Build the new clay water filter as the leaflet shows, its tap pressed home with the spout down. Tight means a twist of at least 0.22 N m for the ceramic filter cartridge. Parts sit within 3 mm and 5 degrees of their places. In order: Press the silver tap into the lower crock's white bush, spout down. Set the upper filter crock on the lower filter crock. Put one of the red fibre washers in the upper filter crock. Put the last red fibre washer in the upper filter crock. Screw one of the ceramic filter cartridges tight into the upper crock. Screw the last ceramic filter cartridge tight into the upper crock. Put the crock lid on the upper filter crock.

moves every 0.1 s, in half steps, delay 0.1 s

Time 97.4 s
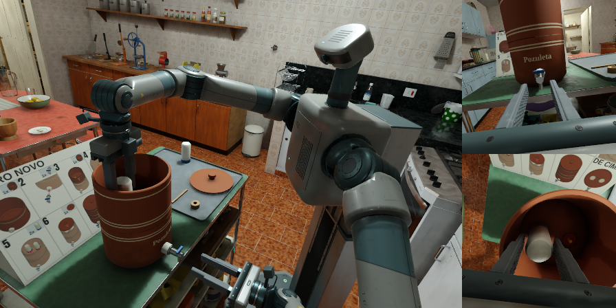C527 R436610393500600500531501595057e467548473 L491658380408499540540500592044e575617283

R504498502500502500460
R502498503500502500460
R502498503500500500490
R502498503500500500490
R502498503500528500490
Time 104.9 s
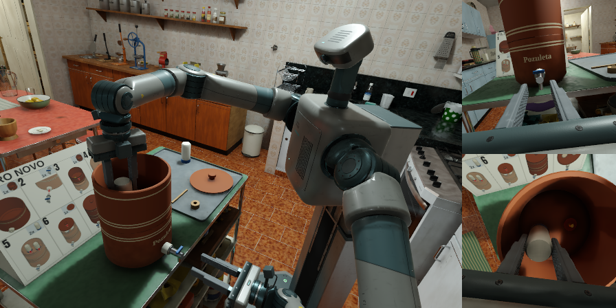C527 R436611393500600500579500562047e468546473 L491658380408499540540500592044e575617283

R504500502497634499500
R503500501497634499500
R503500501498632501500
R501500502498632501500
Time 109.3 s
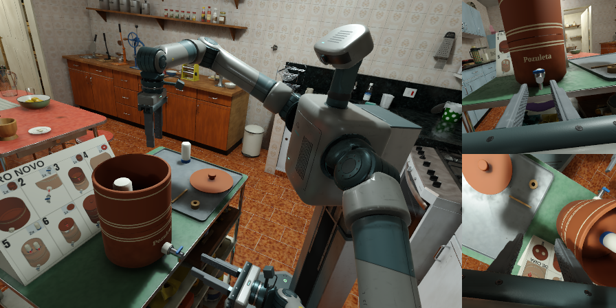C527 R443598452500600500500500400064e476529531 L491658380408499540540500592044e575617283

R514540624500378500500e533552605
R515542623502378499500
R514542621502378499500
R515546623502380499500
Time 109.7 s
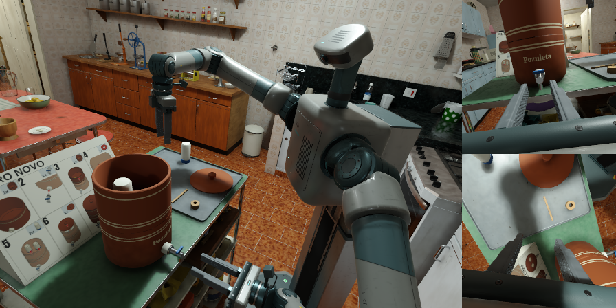C527 R445605473500600499565499424064e482539550 L491658380408499540540500592044e575617283

R514546624500380500500
R513550626500380500500e563550593
R514550628500378500500
R515552630500380500500
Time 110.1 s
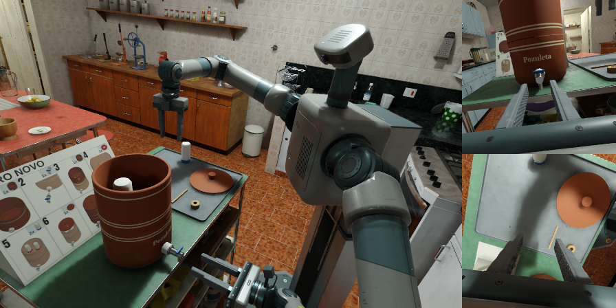C527 R447613494501600500599499484064e491548566 L491658380408499540540500592044e575617283

R516554631500382500500
R515556637501386502503
R514558640501388502500
R515560641501394502500e588538565
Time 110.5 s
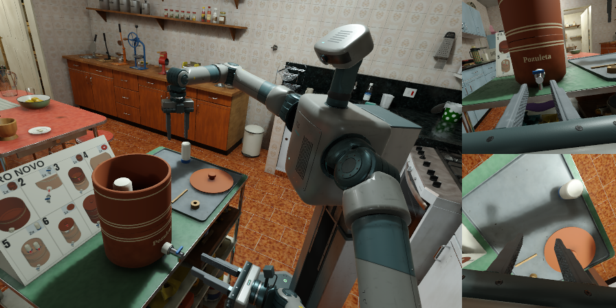C527 R449622516500600499586500550067e505557581 L491658380408499540540500592044e575617283

R515562641503404501500e586532557
R515556630503418501500e576526547
R514548605502440499500e558518532
R510532572500460500500e539514521
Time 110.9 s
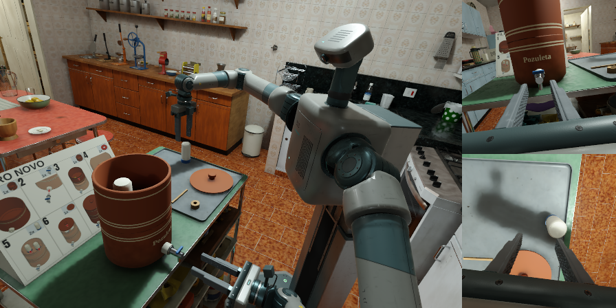C527 R452632539500600500545500589067e520563591 L491658381408499540540500592044e575617283

R506516539
hold
hold
hold
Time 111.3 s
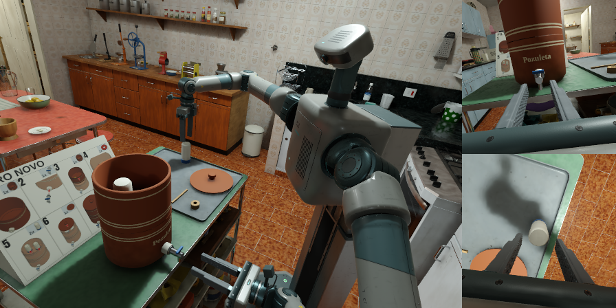C527 R453637549500600499529501596067e525565594 L491658381408499540540500592044e575617283

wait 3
R502498496
hold
R502498496
hold
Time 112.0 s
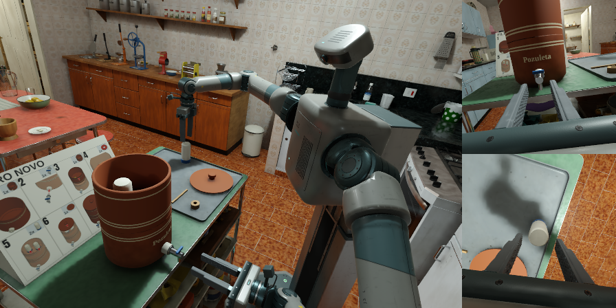C527 R453637549500600500529500596067e525565594 L491658381408499540540500592044e575617283

hold
R503522498
R503546498503498501500
R503568498
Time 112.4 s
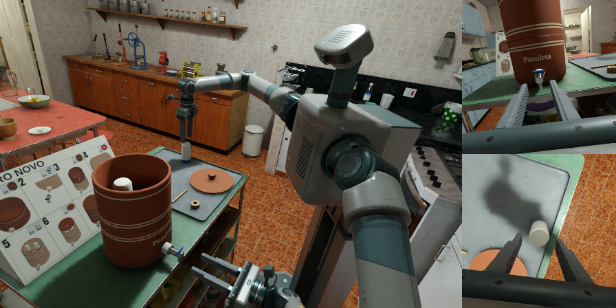C527 R453639548500600500529500596067e525565594 L491658381408499540540500592044e575617283

R502572499
R503564501500500500500
R503548501
R503528501
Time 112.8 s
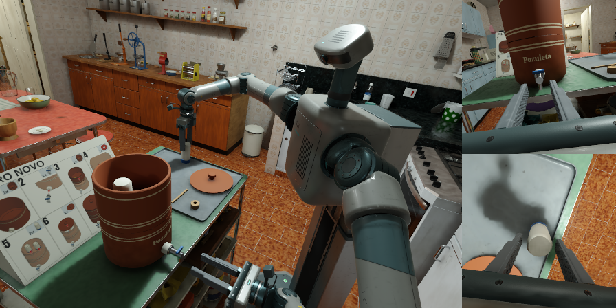C527 R453650548500600501528499596067e523568593 L491658381408499540540500592044e575617283

hold
hold
hold
R502498499500500500460
R502498499500500500460
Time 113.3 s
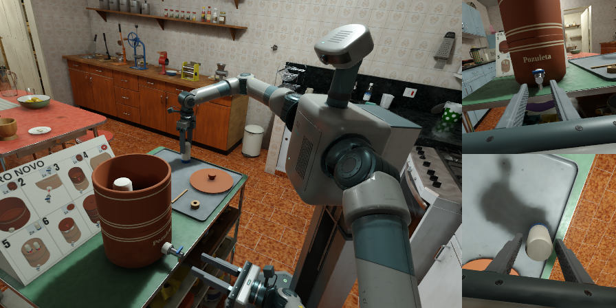C527 R453653548500600500528500596067e523569593 L491658381408499540540500592044e575617283

R502498499500500500460
R502498499500500500490
R502498499500500500490
R502498499500500500490
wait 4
R503482498
R503466493
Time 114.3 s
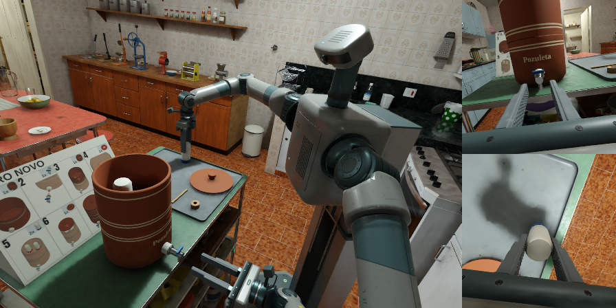C527 R453653548500600500528500596047e523569593 L491658381408499540540500592044e575617283

R501446476500496500500
R499434453500490500500
R498418421500482500500e456474475
R497408393500476500500e441466466
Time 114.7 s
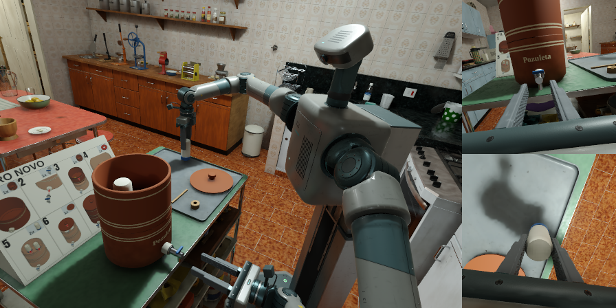C527 R453646545500600500526500596047e522567593 L491658381408499540540500592044e575617283

R495402376500472500500e426460454
R497404367500468500500e422454447
R496404366500464500500
R496406366500460500500
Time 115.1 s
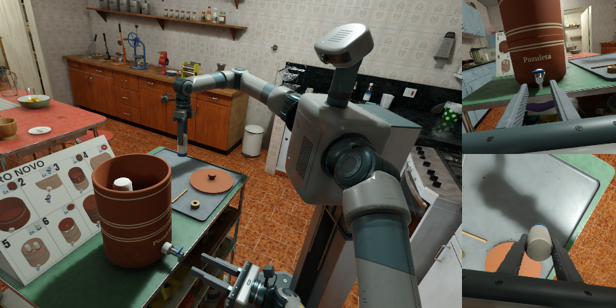C527 R452631526500600500511500599047e511561586 L491658381408499540540500592044e575617283

R496408366500458500500
R497410363498456501500
R497410363498454501500e421444408
R497412363498454501500e423444400
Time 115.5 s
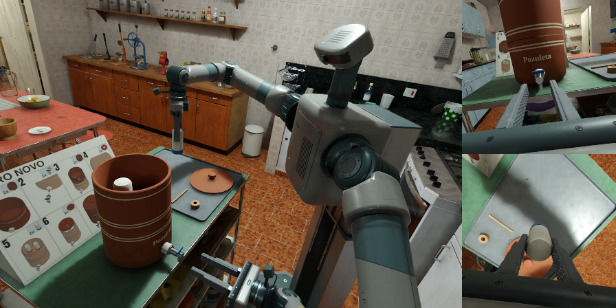C527 R450616504500600501487499599047e497553574 L491658381408499540540500592044e575617283

R497412363500454500500e428442392
R496414361500454500500e432442384
R496414361500454500500
R497416360500454500500
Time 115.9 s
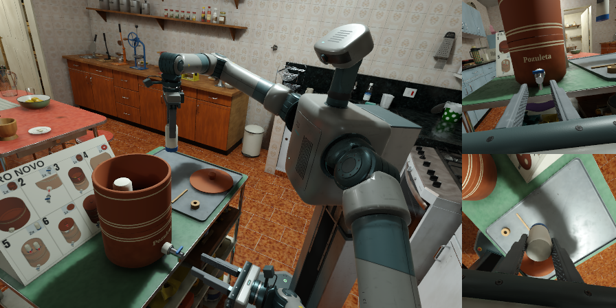C527 R449602480500600501461499592047e485543557 L491658380408499540540500592044e575617283

R496418358498454501500
R496420358498456501500e458454366
R496422358498458501500e466456363
R496424358498460501500e473456356
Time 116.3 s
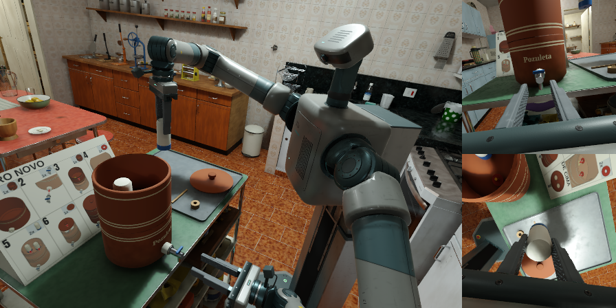C527 R447588456500600501438500579047e476535535 L491658380408499540540500592044e575617283

R497430356498464501500e480462352
R497436356498466501500e490464348
R497448363498472501500e496472354
R497464375498476501500e501482367
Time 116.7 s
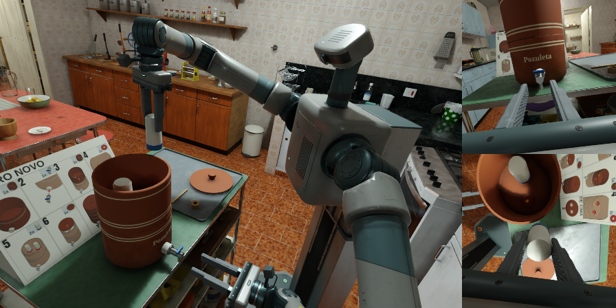C527 R446576432500600500422500563047e472528511 L491658380408499540540500592044e575617283

R498488407499482503500
R499508439499488503500
R499514472
hold
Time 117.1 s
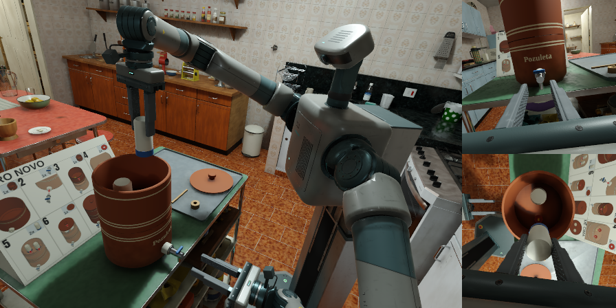C527 R445573413500600500415500553047e472525492 L491658380408499540540500592044e575617283

hold
R503498501
hold
hold
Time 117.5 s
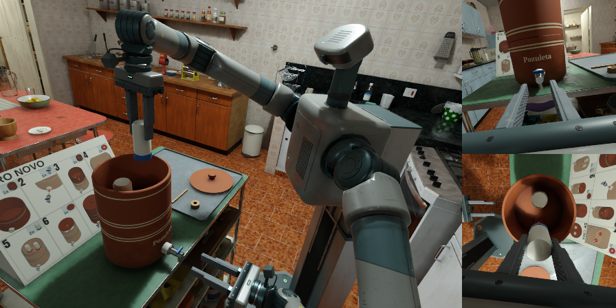C527 R445574412499600500415499552047e471526491 L491658380408499540540500592044e575617283

hold
hold
R503498508
R504498510
